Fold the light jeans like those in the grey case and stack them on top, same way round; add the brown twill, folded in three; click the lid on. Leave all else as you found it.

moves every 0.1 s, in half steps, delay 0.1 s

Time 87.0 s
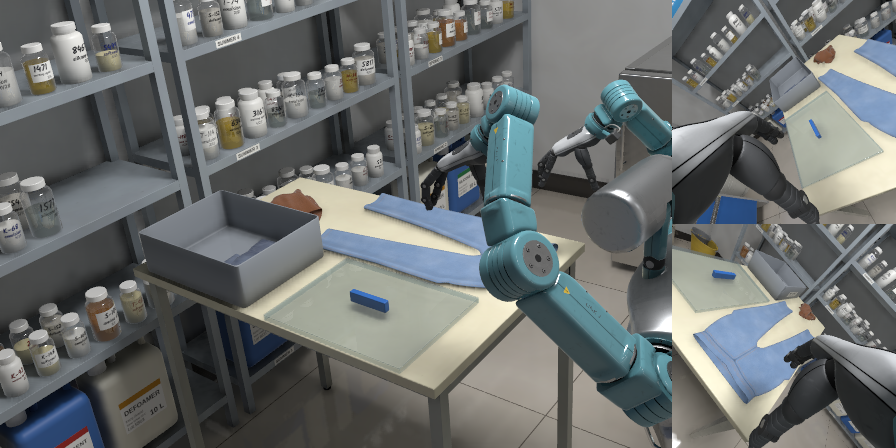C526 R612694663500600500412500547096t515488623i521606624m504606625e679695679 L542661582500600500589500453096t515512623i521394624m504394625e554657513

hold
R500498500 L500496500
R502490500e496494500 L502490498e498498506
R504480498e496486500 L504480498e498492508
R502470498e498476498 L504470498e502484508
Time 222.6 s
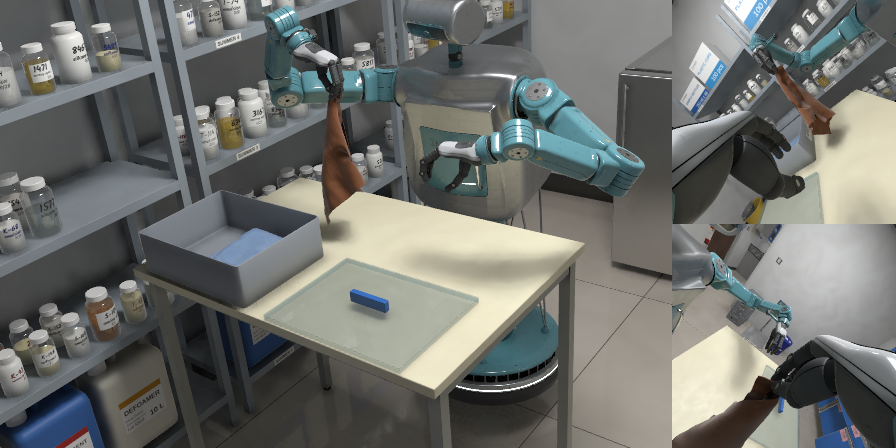C526 R484644719515598485569479431000t519546622i524554625m505548622e448655787 L540685666455587522578550462039t515480625i522426626m504426626e639688661

R502500498500476500500
R504498498500476500500
R504498498500478500500
R502498498500478500500
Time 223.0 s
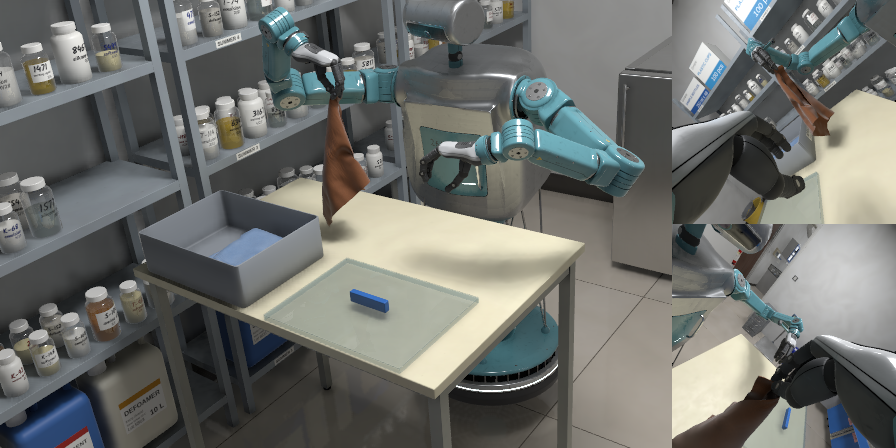C526 R484643719517598488580479444000t519546622i524553625m505548622e449655782 L540685666455587522578550462039t515480625i522426626m504426626e639688661

R502498500500478500500
R502498498500478500500
R502498498500478500500
R504498498500476498500
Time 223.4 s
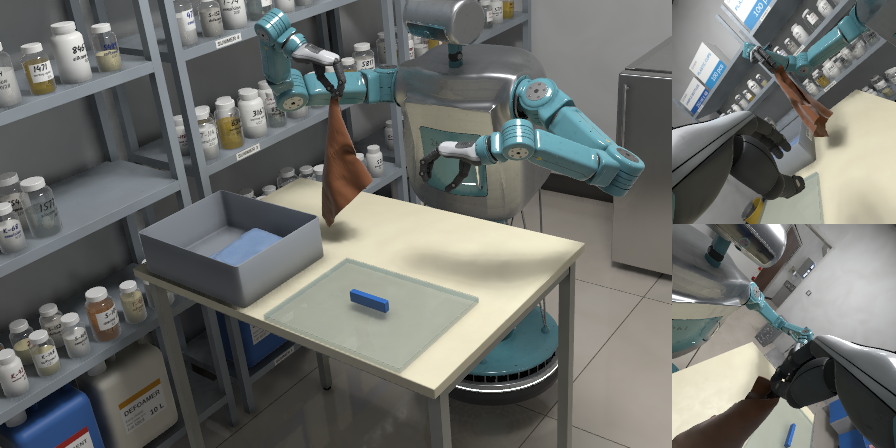C526 R485643719519598491588479457000t519546622i524553625m505548622e451654777 L540685666455587522578550462039t515480625i522426626m504426626e639688661

R504500498500476500500
R502500498500480500500
R502498500500486500500
R502498500500490500500e504490498
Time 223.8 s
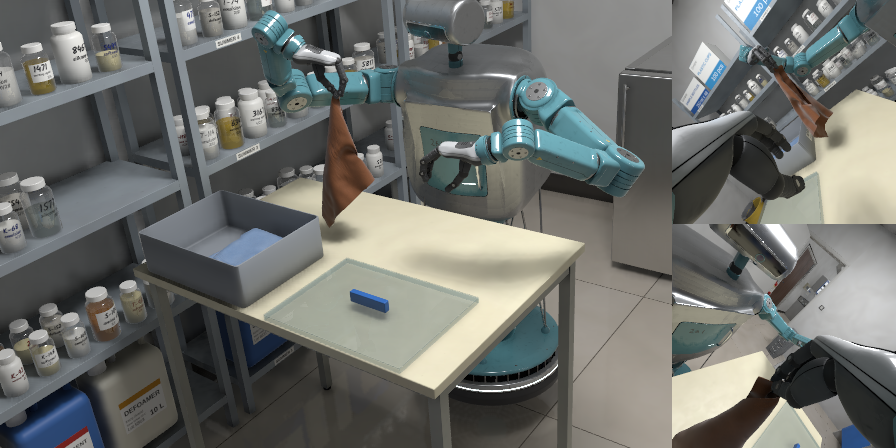C526 R485643719521598494593478471000t518546622i524553625m505548622e453654772 L540685666455587522578550462039t515480625i522426626m504426626e639688661

R500500500500494500500e500488506
R500500500
hold
hold
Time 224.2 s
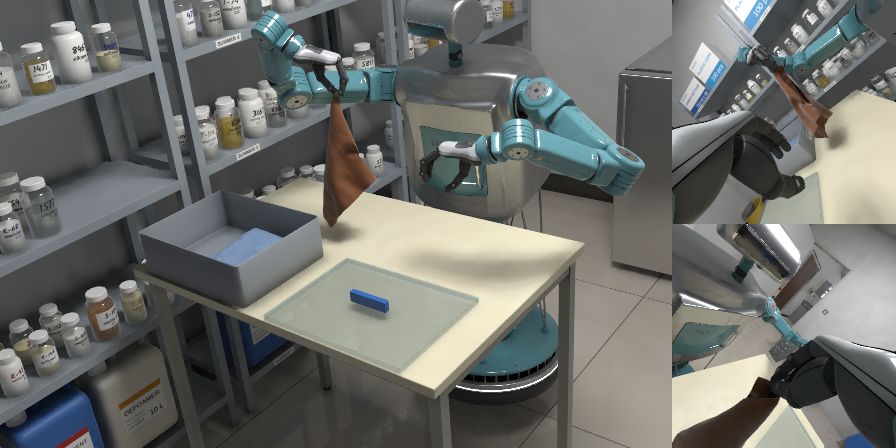C526 R485643719521598494594478475000t518546622i524553625m505548622e454652772 L540685666455587522578550462039t515480625i522426626m504426626e639688661

hold
hold
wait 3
L500500502502500502500
L498502502
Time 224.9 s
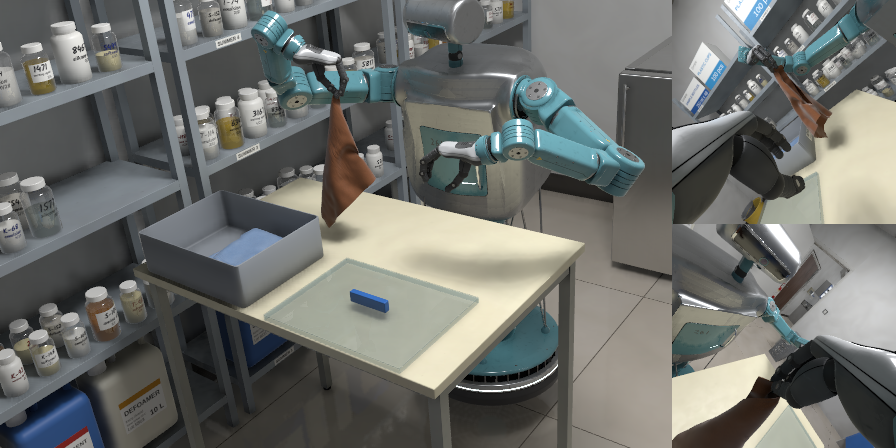C526 R485643719521598494594478475000t518546622i524553625m505548622e454652772 L540685666455587522578550462039t515480625i522426626m504426626e639688661

L496504504506498500500
L496504508508496500500
L494506510512494500500
L494506510514494500500i500501500
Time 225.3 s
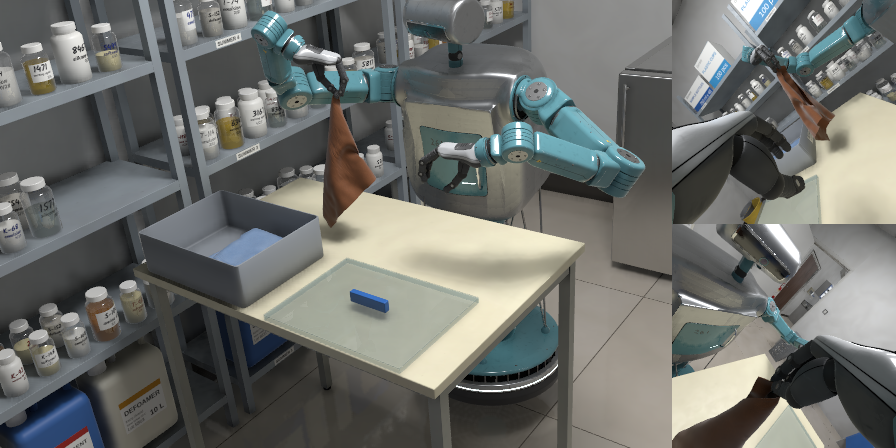C526 R485643719521598494594478475000t518546622i524553625m505548622e454652772 L539686667454585525578552466039t515480625i522426626m504426626e639689662

L492508514516492500500
L490510516518492500500m500501500
L488510518520490500500
L488512518522490500500t500499500i500501500
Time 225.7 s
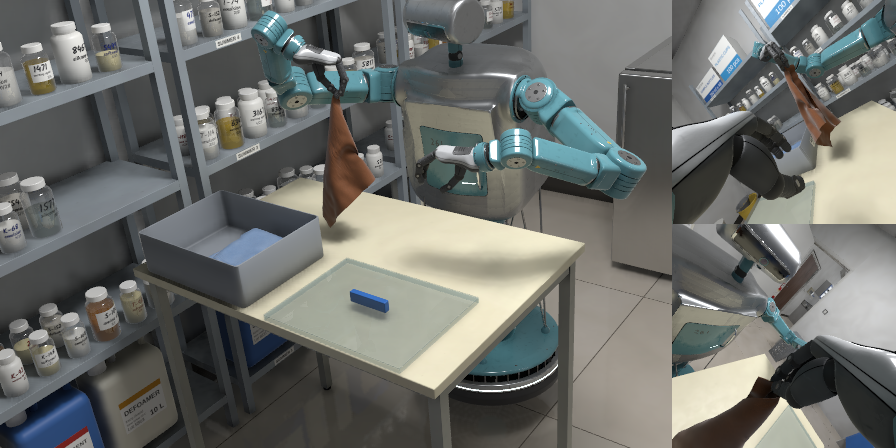C526 R485643719521598494594478475000t518546622i524553625m505548622e454652772 L537687670453582533580556477039t515480625i522427626m504426626e641691663

L488512520524488500500
L486514522526488500500m500501500
L486514522526486500500
L486514524528486500500t500499500i500501500
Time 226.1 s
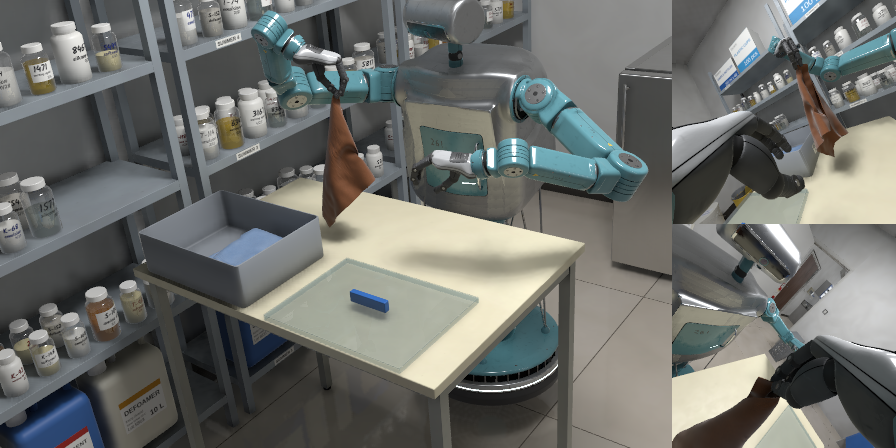C526 R485643719521598494594478475000t518546622i524553625m505548622e454652772 L534690675449575543581558495037t515479625i521427626m504427626e642693665

L484516526528486500500
L484516526530486502500t500499500i500502500m500502500
L484516528530484502500t500499500i500501500
L484518528532484500500t500499500i500501500e510500504
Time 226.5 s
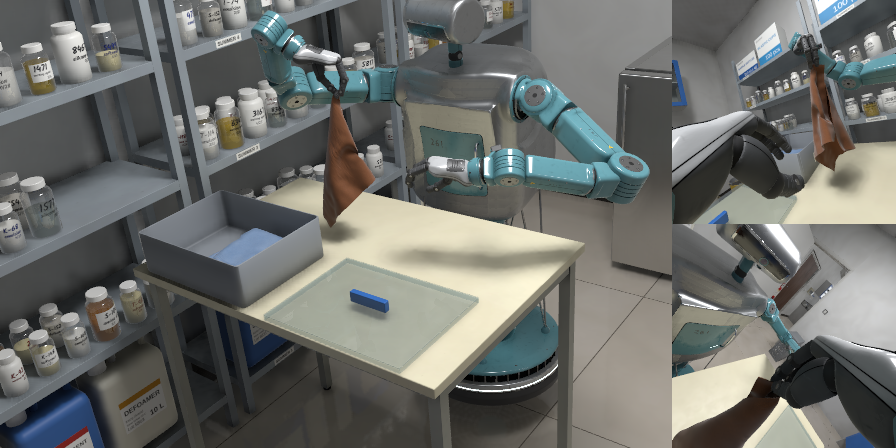C526 R485643719521598494594478475000t518546622i524553625m505548622e454652772 L530693681443564552580558516035t515479625i521429626m504428626e644696667

L482518528532484500500t500499500
L482518528532484500500t500498500
L484518528532484500500
L484518528532484500500i500501500m500501500
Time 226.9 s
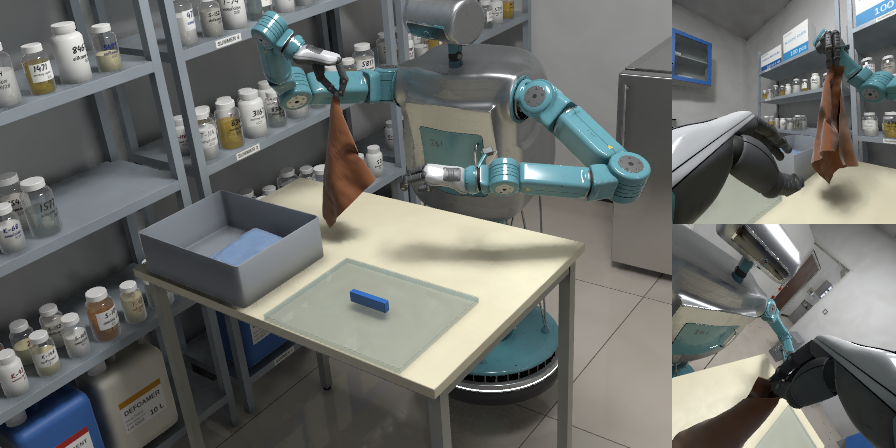C526 R485643719521598494594478475000t518546622i524553625m505548622e454652772 L526696687437551558577552538033t515477625i521429626m504429626e646696667

L484518532532484500500
L482516534532486500500t500499500i500501500
L482516528532484500500
L484516526530484500500i500501500m500501500
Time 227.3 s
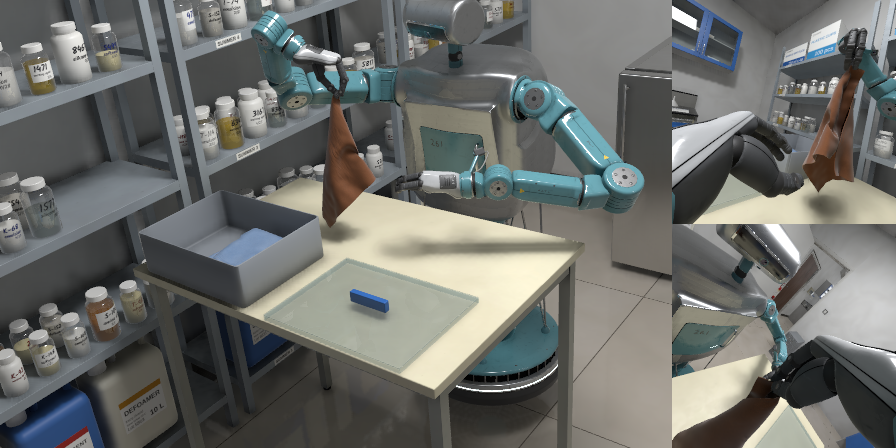C526 R485643719521598494594478475000t518546622i524553625m505548622e454652772 L522699694430537562572541557031t516476625i521430626m504430626e644704671

L486516526530484500500
L484516526530484500500t500499500i500501500
L484516524528486500500
L486516524526486500500i500501500m500501500
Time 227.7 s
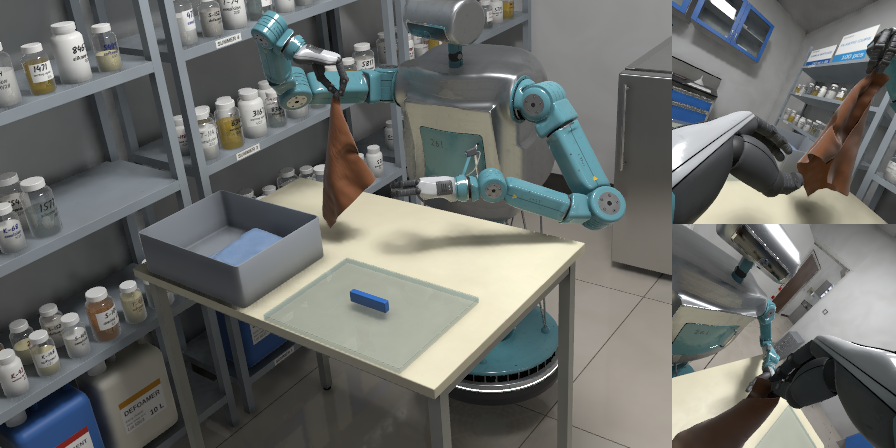C526 R486643719521598494594478475000t518546622i524553625m505548622e454652772 L518702699423523560564527572030t516476625i521431626m504431626e639724687

L488514524524488500500t499499500
L488512524522488500500
L488510520520490500500
L490510518518490500500
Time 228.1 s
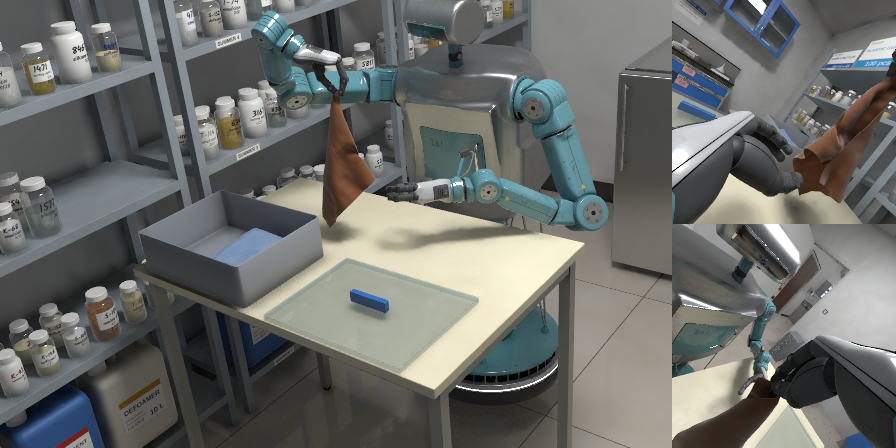C526 R485643719521598494594478475000t518546622i524553625m505548622e454652772 L515704704418512556557514581028t515475625i521432626m504432626e633735704

L492510518516492500500
L492508516514494500500t500499500i500501500
L494506512512494500500
L494506508510494500500
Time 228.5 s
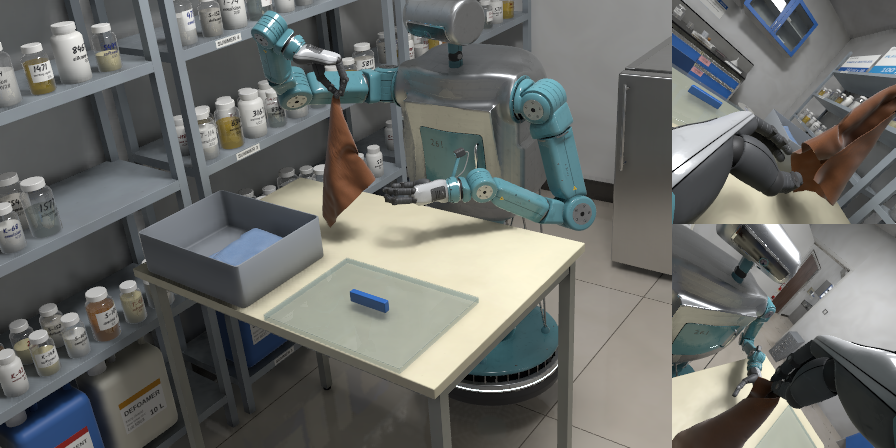C526 R485643719521598494594478475000t518546622i524553625m505548622e454652772 L513706707415506552552504585027t515474625i521432626m504432626e630739717

L496504506508496500500
L498502506
hold
hold
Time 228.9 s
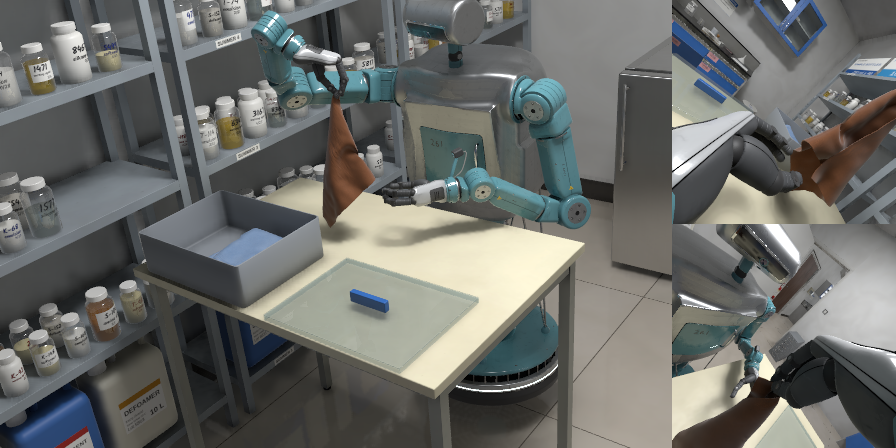C526 R485643719521598494594478475000t518546622i524553625m505548622e454652772 L513706708413504550550500587026t515474625i521433626m504432626e628740723

hold
Le508496480
Le516488448
Le521482426
Le519480422
